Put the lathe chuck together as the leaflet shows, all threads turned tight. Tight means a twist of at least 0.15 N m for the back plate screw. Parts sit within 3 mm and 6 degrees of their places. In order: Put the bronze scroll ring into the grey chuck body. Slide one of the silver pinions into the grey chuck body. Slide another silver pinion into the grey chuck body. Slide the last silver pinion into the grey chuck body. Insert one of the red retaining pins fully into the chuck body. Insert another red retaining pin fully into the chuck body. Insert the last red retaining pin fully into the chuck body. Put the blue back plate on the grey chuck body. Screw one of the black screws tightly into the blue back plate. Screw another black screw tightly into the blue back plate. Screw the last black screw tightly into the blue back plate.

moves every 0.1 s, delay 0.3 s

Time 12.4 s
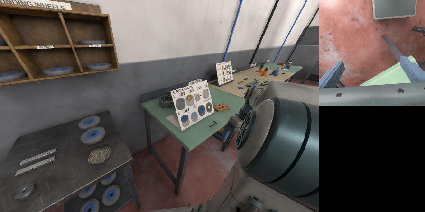C532 R593605338500600500400500493110e540529270

hold
R500498500
R500494500e500494500
R500489500e500488500
R500484500e500482500
R500480500e500480500
R500474500e500479499
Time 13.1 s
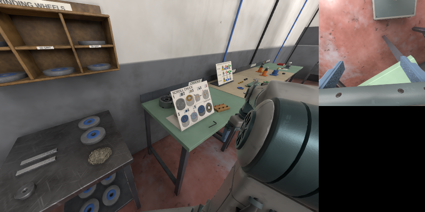C532 R593605338500600500400500493110e540529270

R500474500e500479499
R500476500e499479500
R500479500e500479500
R500480500e500479500
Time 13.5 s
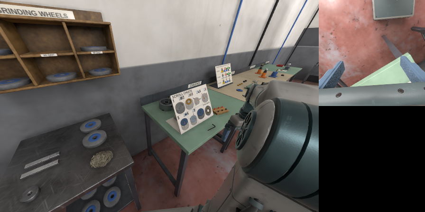C532 R593604338500600500400500493110e540530270

R500480500e500479500
R500479500e500479500
R500480500e500479500
R500479500e500479500
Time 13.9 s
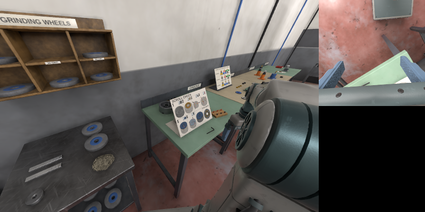C532 R593604338500600500400500493110e540530269

R500480500e500479500
R500480500e500479500
R500480500e500479500
R500478500e500479500
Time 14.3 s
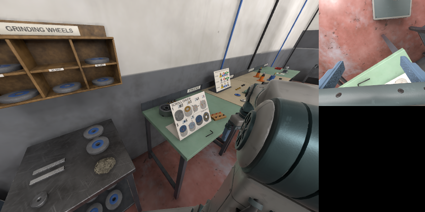C532 R593604338500600500400500493110e540529269

R500479500e500479500
R500480500e500479500
R500480500e500479500
R500479500e500479500
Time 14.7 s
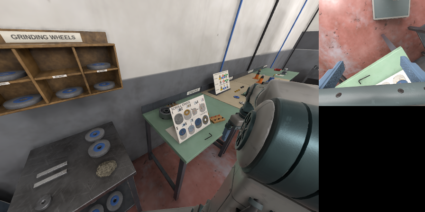C532 R593604338500600500400500493110e540530269

R500481500e500479500
R500485500e501479501
R500491500e501485501
R500496500
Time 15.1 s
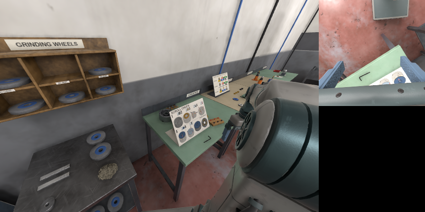C532 R593604338500600500400500493110e540530269

hold
hold
hold
hold
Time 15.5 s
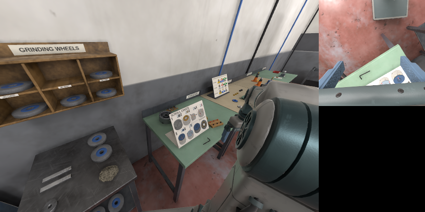C532 R593606338500600500400500493110e540529270

B500500499
B501500494
B502500485
B504500473
R501500500 B505500461
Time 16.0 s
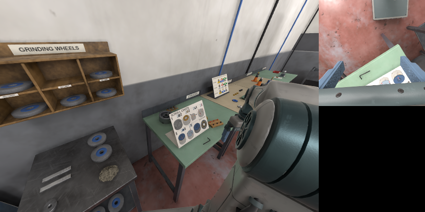C532 R593605338500600500400500493110e540529270

B507500452
B508500444
B509499437
R501500500 B509499430
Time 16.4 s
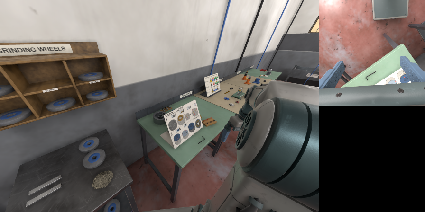C532 R593605338500600500400500493110e541529270

B510499425
B511499421
B512499418
B512499416
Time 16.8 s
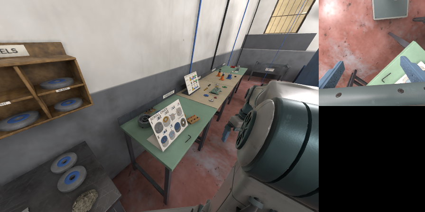C532 R594606338500600500400500493110e541529270

B512499416
B511499418
B511499421
B510499426
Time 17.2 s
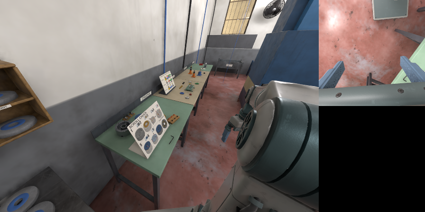C532 R594606338500600500400500493110e541529270

B510499432
B509499439
B508499447
B506499455
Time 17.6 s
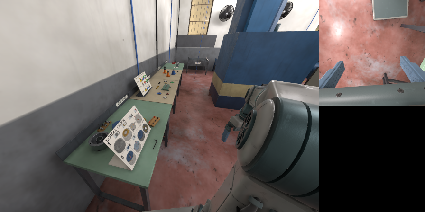C532 R594606338500600500400500493110e541529270

R499499500 B505500465
B503500475
B502500486
R499500500 B502500495
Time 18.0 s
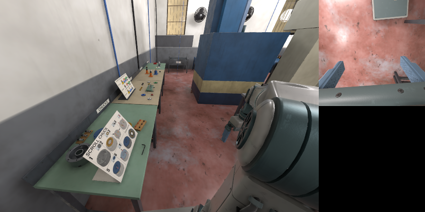C532 R593605338500600500400500493110e540529270

B507500500
B516500501
B528500501
B538500501
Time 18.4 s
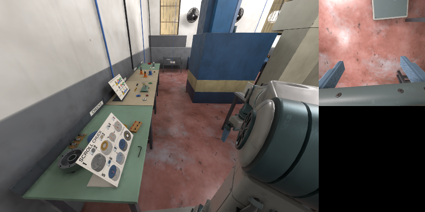C532 R593605338500600500400500493110e540529270

B546500502
B553500502
B560500501
B565500501
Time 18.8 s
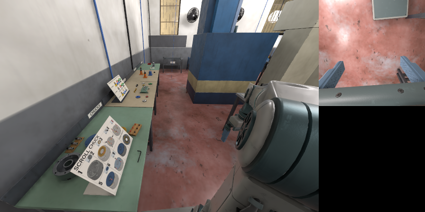C532 R593605338500600500400500493110e541529267

B568500500
B570500500
B570500500
B569500500
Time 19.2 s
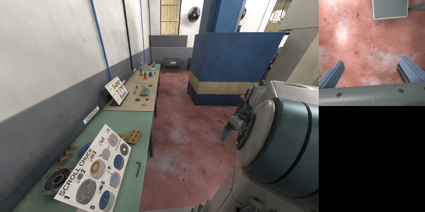C532 R593605338500600500400500493110e541529266

B566500500
B562500500
B556500500
B549500500
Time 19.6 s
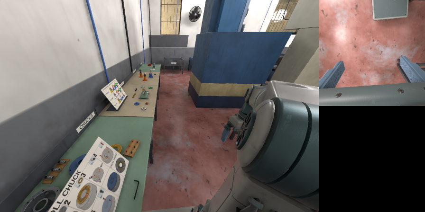C532 R593605338500600500400500493110e541529266

B541500500
B532500500
B522500500
B512500500
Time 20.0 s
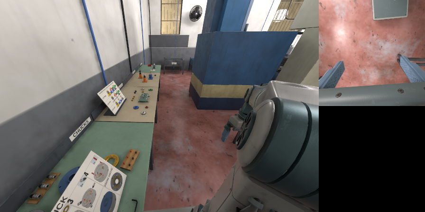C532 R593605338500600500400500493110e540529269

hold
hold
hold
hold
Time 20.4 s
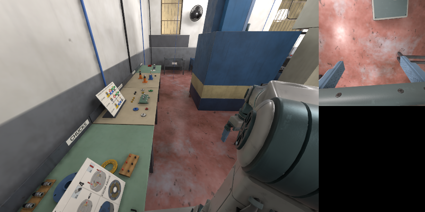C532 R593605338500600500400500493110e540529269

hold
B501500502
B502500508
B504500518
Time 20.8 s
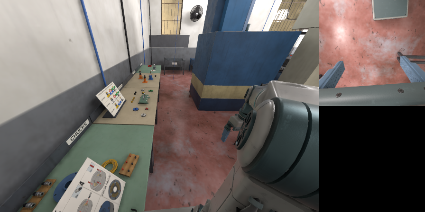C532 R593605338500600500400500493110e540529270

B507500529
B509500538
R499500501 B511500546
B513501553
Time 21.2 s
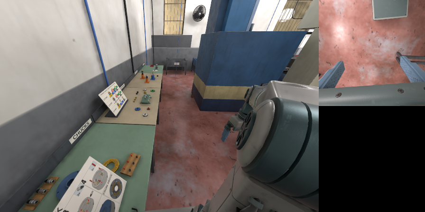C532 R593605338500600500400500493110e541529269

B515501560
B516501567
B517501572
B518501577
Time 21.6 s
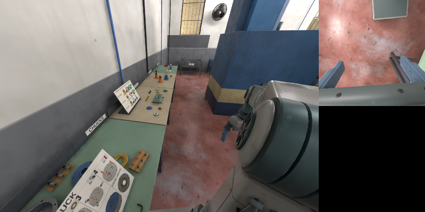C532 R593605338500600500400500493110e540529270

R499500501 B520502581
B521502585
B521502586
B520502585
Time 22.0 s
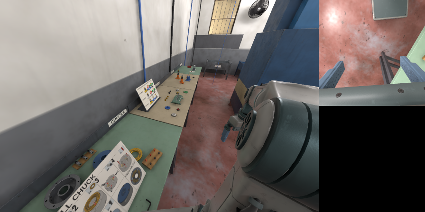C532 R593605338500600500400500493110e541529269

B520502585
B521502583
B520502580
R500500500 B519502576
